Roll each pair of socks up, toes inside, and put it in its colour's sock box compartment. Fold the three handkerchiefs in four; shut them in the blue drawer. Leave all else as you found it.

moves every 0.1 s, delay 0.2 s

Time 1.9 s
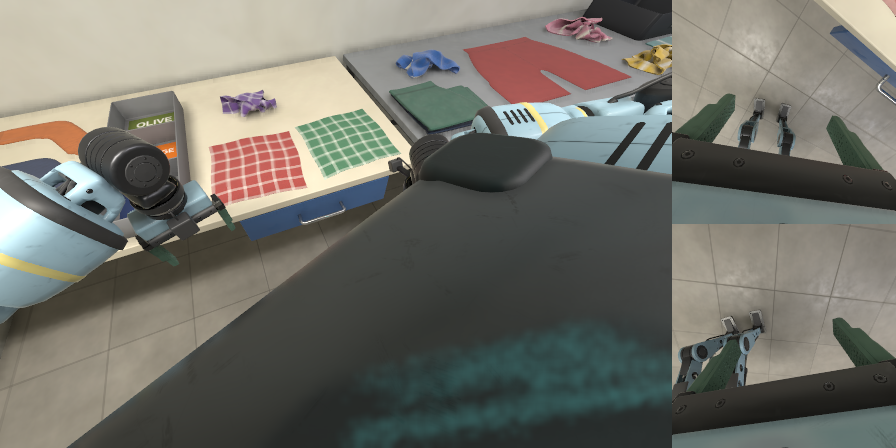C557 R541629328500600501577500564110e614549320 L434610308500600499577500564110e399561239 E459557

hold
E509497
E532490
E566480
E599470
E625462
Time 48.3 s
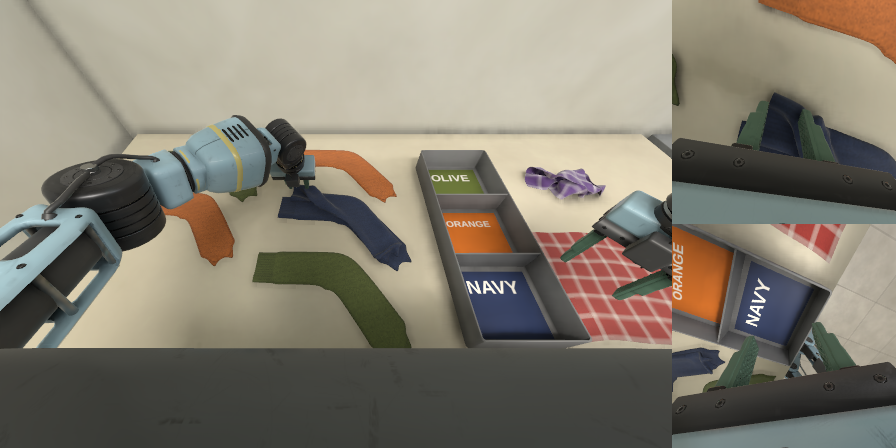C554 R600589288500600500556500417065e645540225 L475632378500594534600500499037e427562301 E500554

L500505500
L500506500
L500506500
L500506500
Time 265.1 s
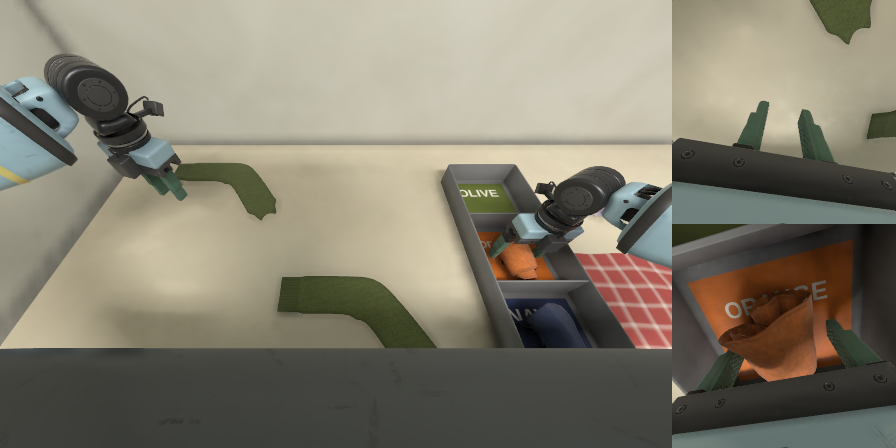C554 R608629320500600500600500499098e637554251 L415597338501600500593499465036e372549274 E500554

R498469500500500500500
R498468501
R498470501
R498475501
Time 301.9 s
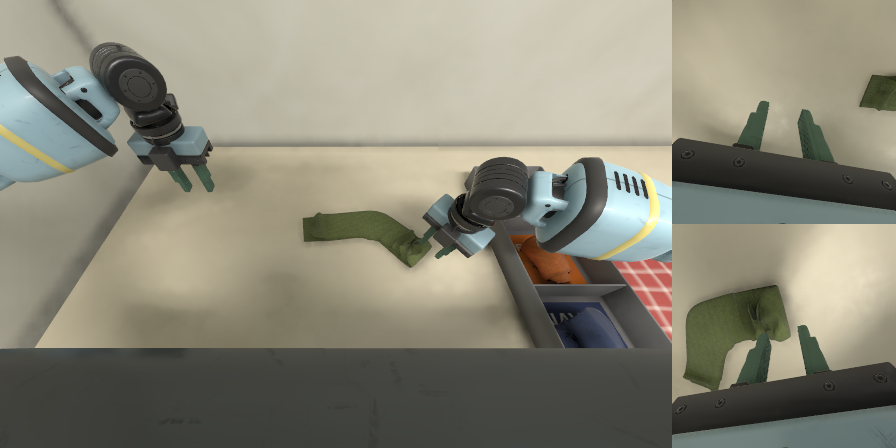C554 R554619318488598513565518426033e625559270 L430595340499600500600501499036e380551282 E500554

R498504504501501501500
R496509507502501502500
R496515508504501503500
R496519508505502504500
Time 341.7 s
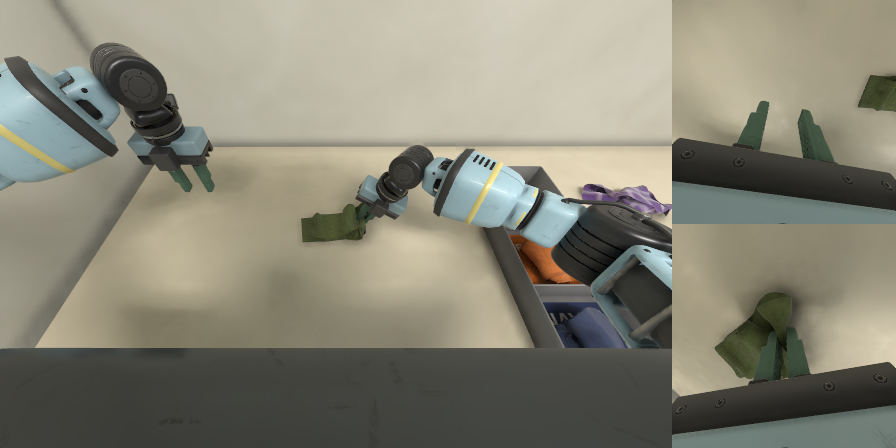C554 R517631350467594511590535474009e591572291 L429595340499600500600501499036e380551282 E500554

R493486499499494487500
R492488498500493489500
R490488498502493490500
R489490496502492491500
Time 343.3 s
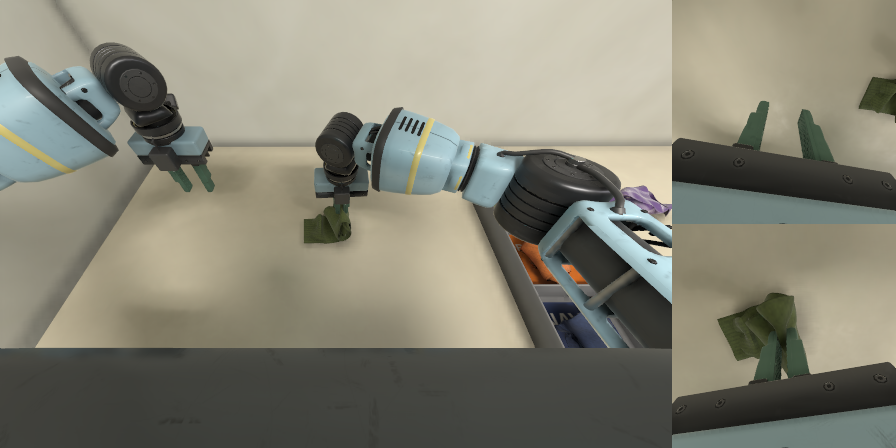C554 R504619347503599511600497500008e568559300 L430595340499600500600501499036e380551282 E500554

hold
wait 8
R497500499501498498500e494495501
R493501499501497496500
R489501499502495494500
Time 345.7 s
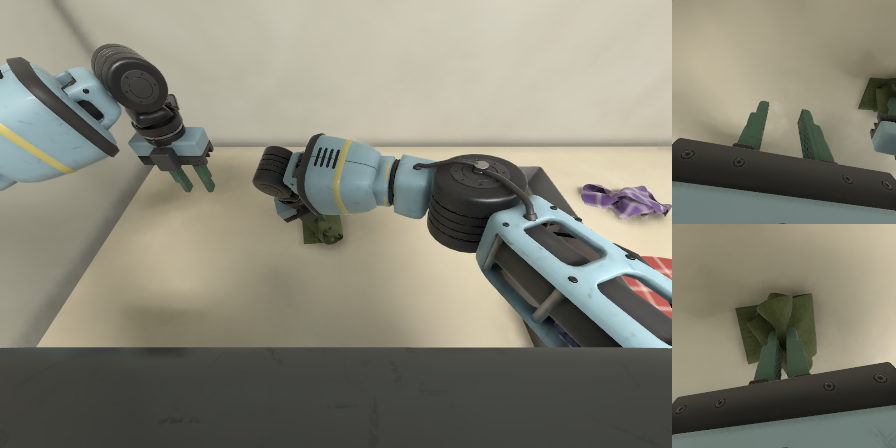C554 R490625345530592525591465522008e542559298 L430595340499600500600501499036e380551282 E500554

R500501500
hold
hold
hold
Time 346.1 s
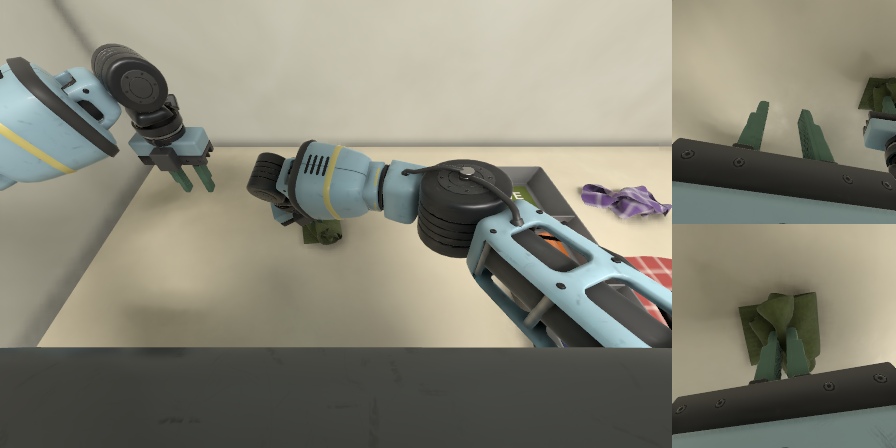C554 R489627345532591525590462523008e538560297 L430595340499600500600501499036e380551282 E500554

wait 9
R498500500500499500505
R496499499501499500518
R495499499
R496498499500500501500
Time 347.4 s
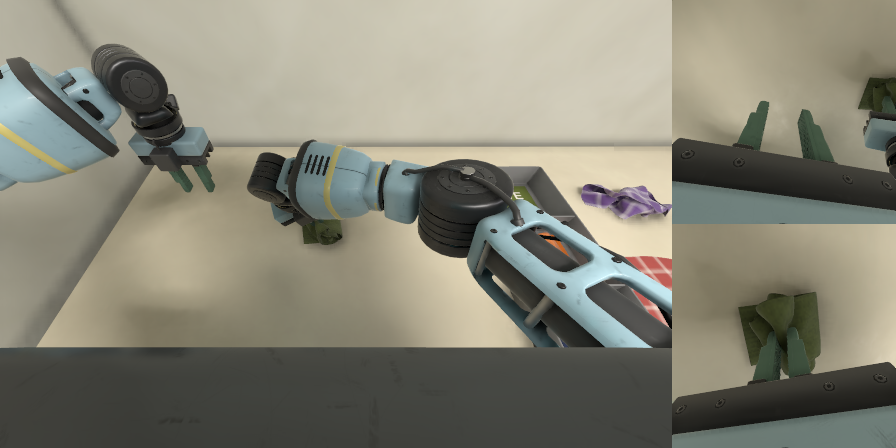C554 R489627345532591526590462523013e538560297 L429595340499600500600501499036e380551282 E500554

hold
hold
hold
hold
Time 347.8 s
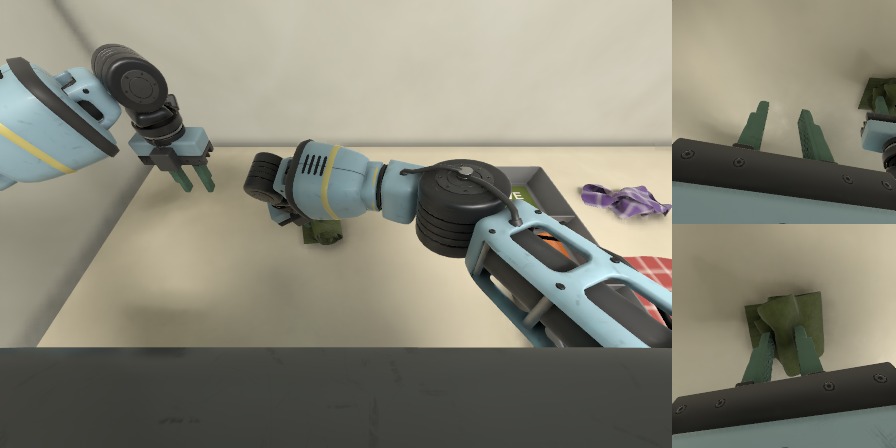C554 R487626344531591526590463523026e538560297 L430595340499600500600501499036e380551282 E500554

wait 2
R497497499499500503505
R495492498498500506523
R497487499496501509500
R500484500495503511524e521491507
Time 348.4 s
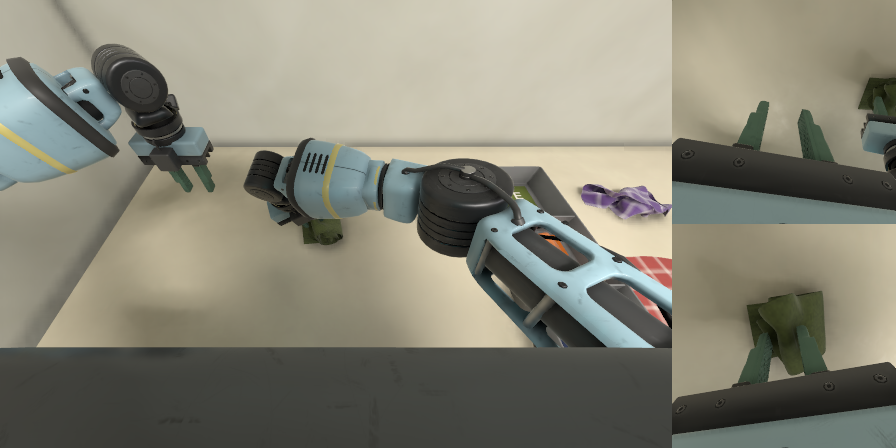C554 R486625344527593525591467524045e540559298 L430595340499600500600501499036e380551282 E500554

R505483501494504512500
R508483502494504512532
R510484504493504512500
R510486504493504510527
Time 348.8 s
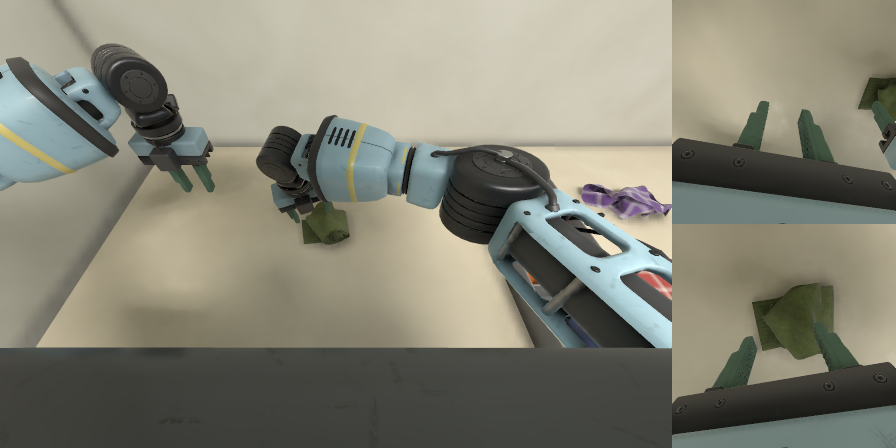C554 R488617344512598517597485521083e550556300 L430595340499600500600501499036e380551282 E500554

R509489503494503508500
R507493502495502505500
R504496501497502503500
hold
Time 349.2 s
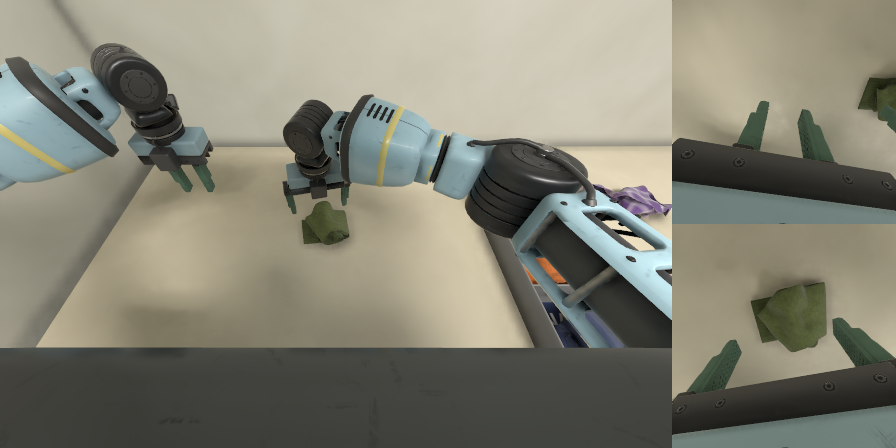C554 R491613345500600508599499517110e557556301 L429595340499600500600501499036e380551282 E500554

hold
hold
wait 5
R503505499500499500500
R507511498500498500500
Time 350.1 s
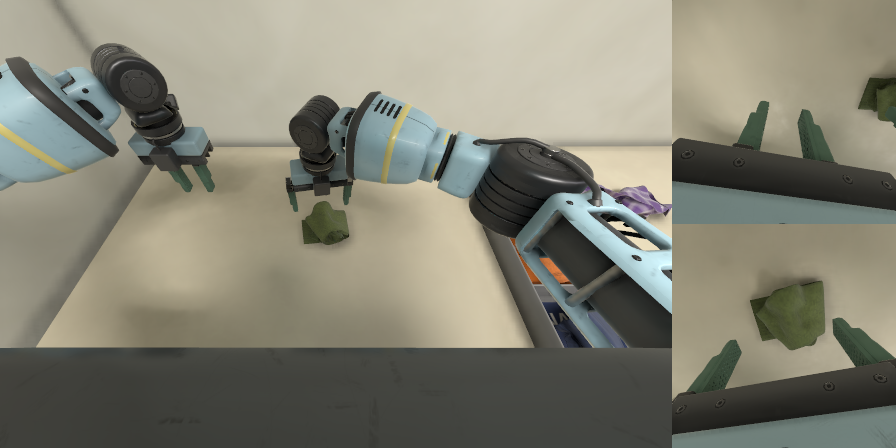C554 R492612345499600507599500516110e558556301 L430595340499600500600501499036e380551282 E500554

R510518498499498500500
R511522498499498499500
R509525498499497499500
R505525499499497500500
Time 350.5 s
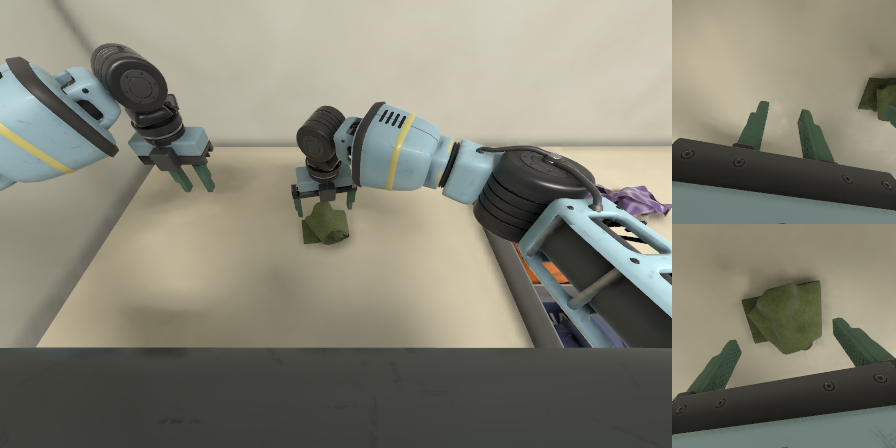C554 R495619345499600506598500519110e561560300 L430595340499600500600501499036e380551282 E500554

R503526499e500510497
R501525500
R500521500
R500516500
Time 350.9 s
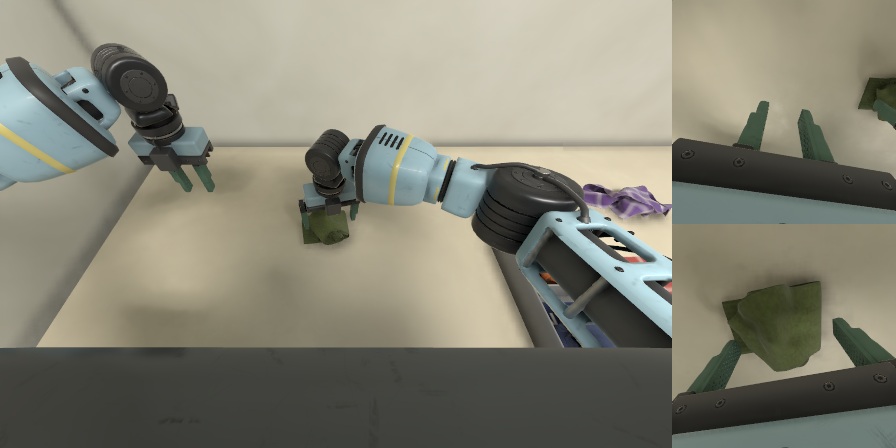C554 R497630344499600505598500522110e561564299 L429595340499600500600501499036e380551282 E500554

R500508500
hold
hold
hold
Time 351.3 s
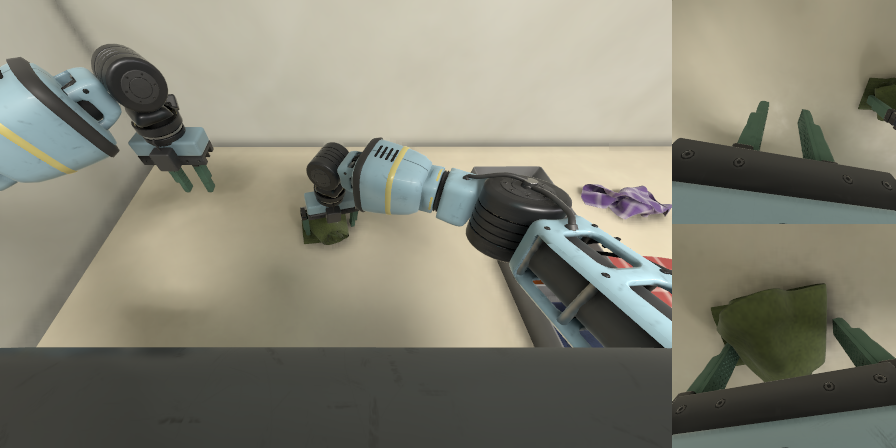C554 R497634344499600505598500521110e560567299 L429595340499600500600501499036e380551282 E500554

hold
R500500500
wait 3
R500502500
R500504500
R500505500
R500505500
R500500500
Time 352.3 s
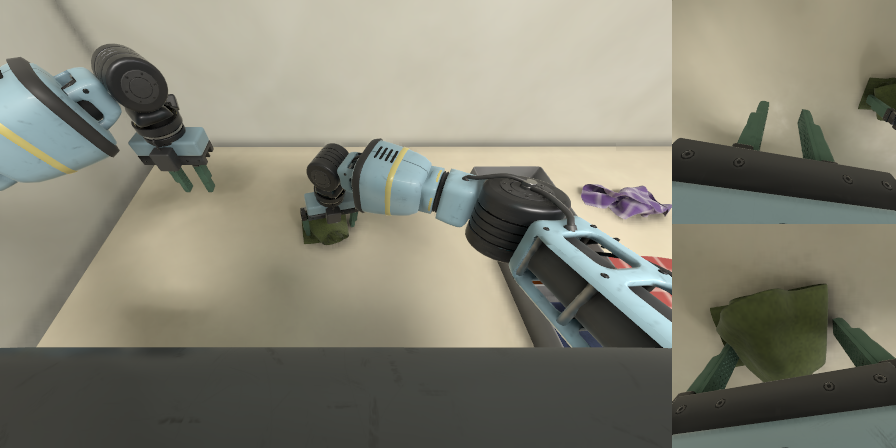C554 R497635344499600505598500521110e560567298 L430595340499600500600501499036e380551282 E500554

hold
hold
hold
hold
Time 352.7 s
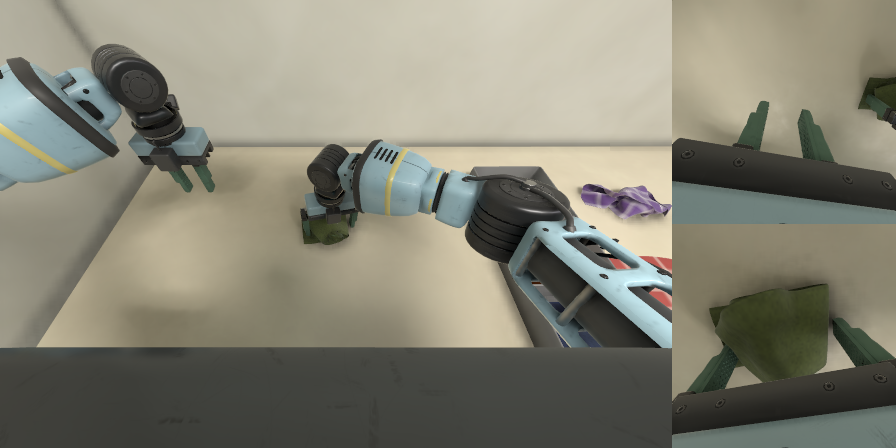C554 R497635344499600505598500522110e560567298 L430595340499600500600501499036e380551282 E500554

hold
R500500500500500500494
hold
R500501500500500500487
R499501500
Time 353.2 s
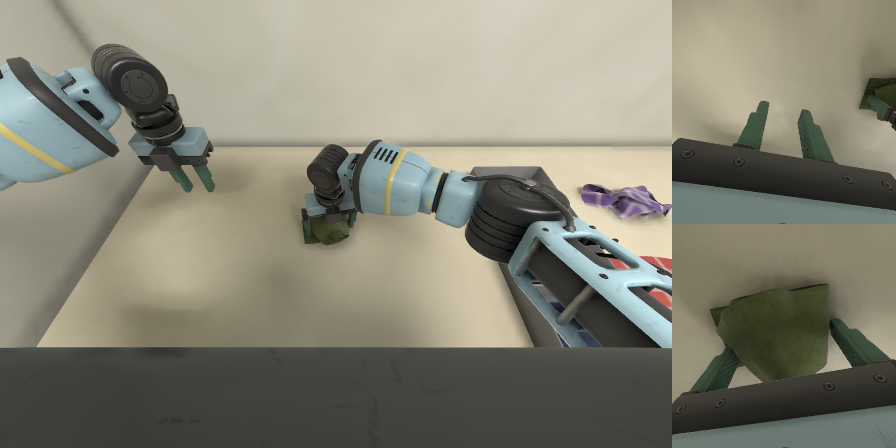C554 R497635344499600505598500522104e560567298 L430595340499600500600501499036e380551282 E500554

R499500500501500499490
R499500500501500499490
R499501501500500500490
R499501501500500500490
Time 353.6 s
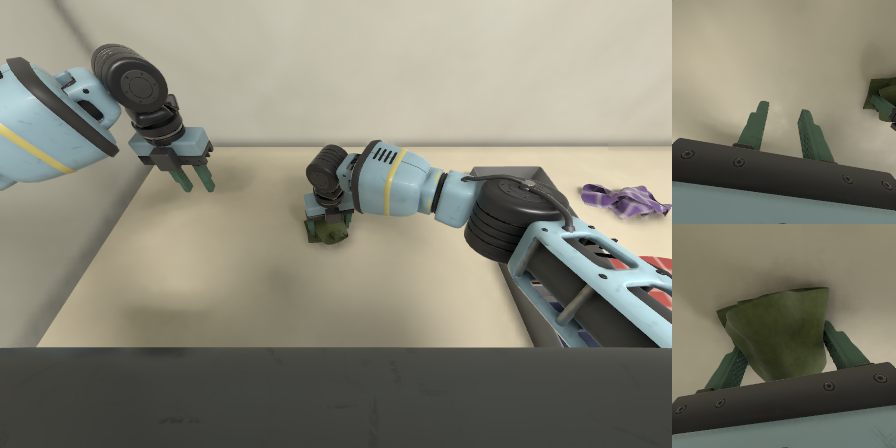C554 R496635344499600506598499522082e560567298 L430595340499600500600501499036e380551282 E500554

R499501500500500500490
R499500500500500500490
R499501500500500500490
R498501500500500500490
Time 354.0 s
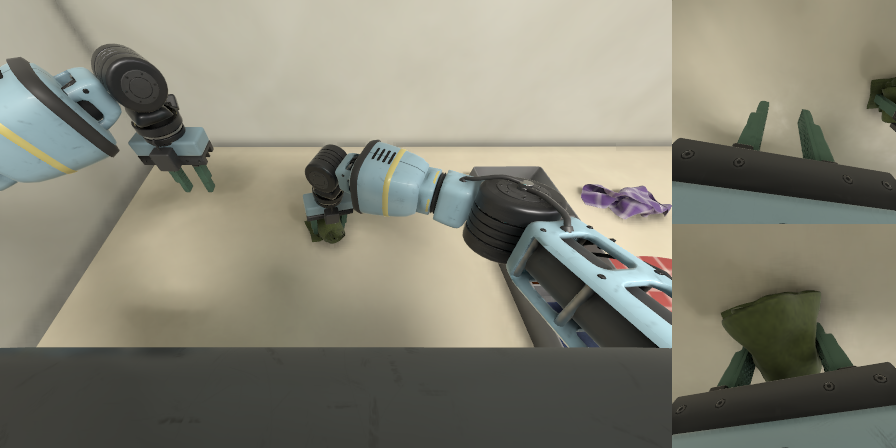C554 R496635345499600505598500521062e559567298 L430595340499600500600501499036e380551282 E500554

R498501500500500500490
R499500500500500500490
R499501501500500499490
R499501501500500499490
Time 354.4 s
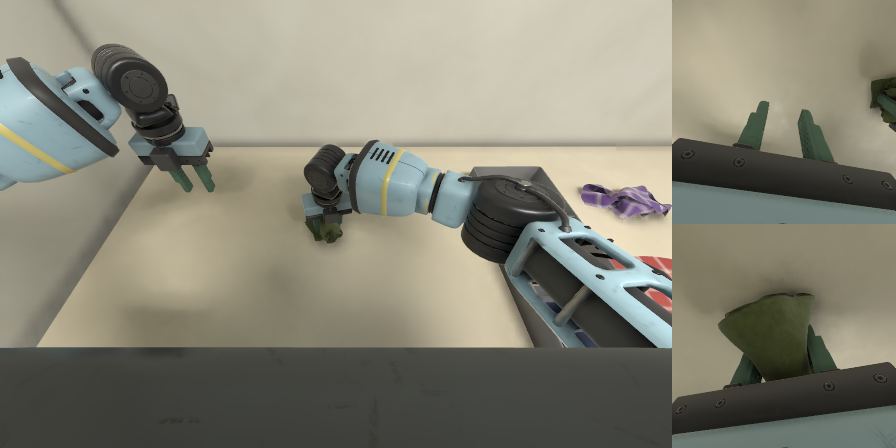C554 R495635345499600505598500522043e559568298 L430595340499600500600501499036e380551282 E500554

R499501500500500500490
hold
hold
hold
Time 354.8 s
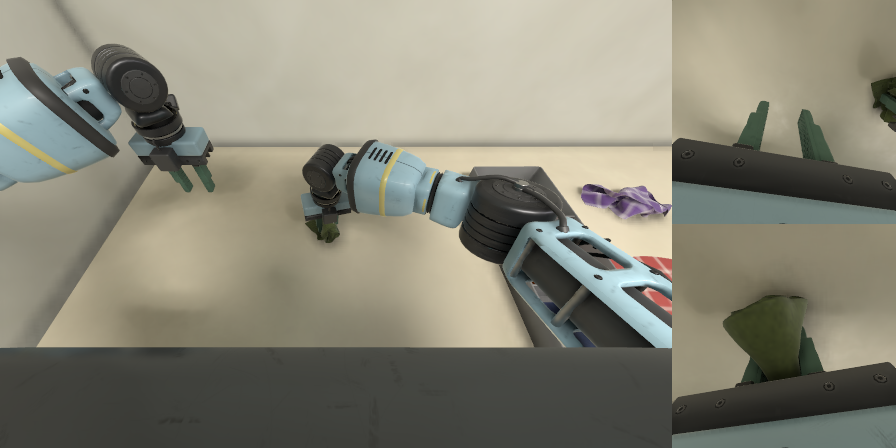C554 R495635345499600505598500521026e558568298 L430595340499600500600501499036e380551282 E500554

R500501500500500500497
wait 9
R501490500
R503479500
R506468501
R511464502500501500500
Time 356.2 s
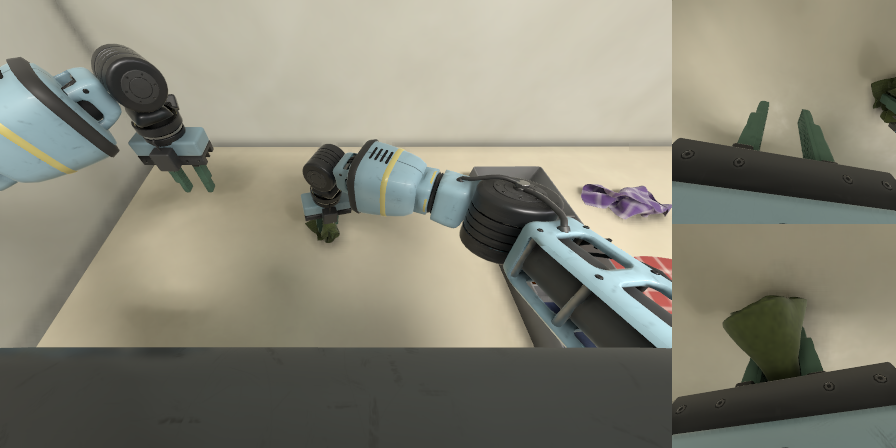C554 R495634344499600505598500521026e558567298 L430595340499600500600501499036e380551282 E500554

R518466504501504500500
R526470507501505500500e524482503
R533474511500506500500e527483502
R539475513500506500500
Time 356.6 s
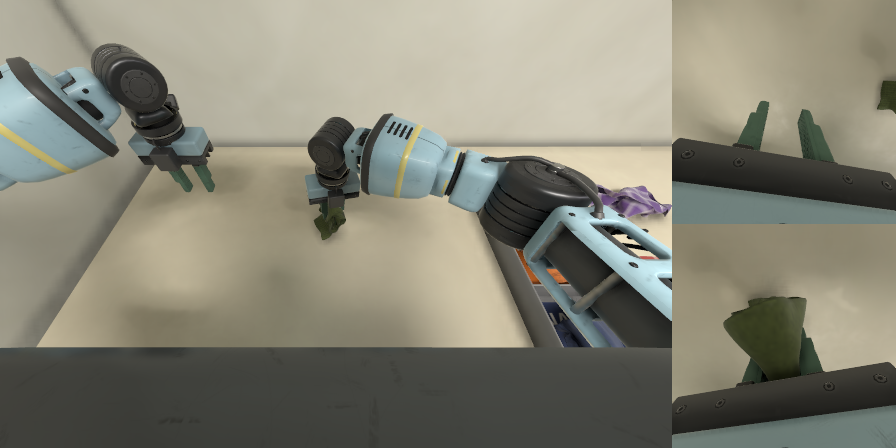C554 R501619346499600506598500518025e568559300 L430595340499600500600501499036e380551282 E500554

R544480514500506499500
R545482516501506500500
R545490515500505500500
R544495515500504500500
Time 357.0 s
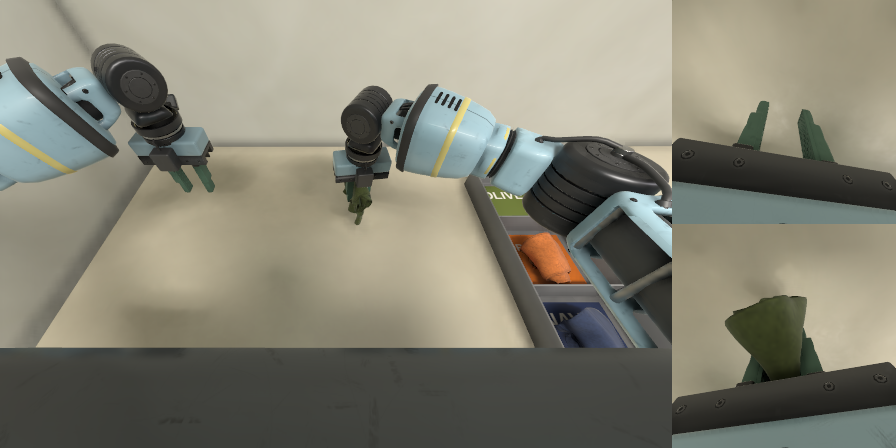C554 R518608351500600507600499509025e581554299 L430595340499600500600501499036e380551282 E500554

R542498515e522495494
R542500515e520495494
R542499515500501500500e518496494
R541500514
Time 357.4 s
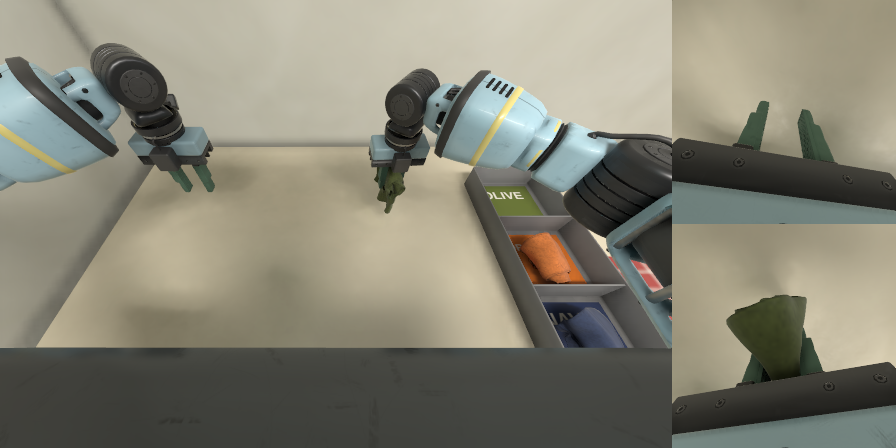C554 R537606357500600507600500505025e591552296 L430595340499600500600501499036e380551282 E500554

R534500512
R524501509
R513500505
hold
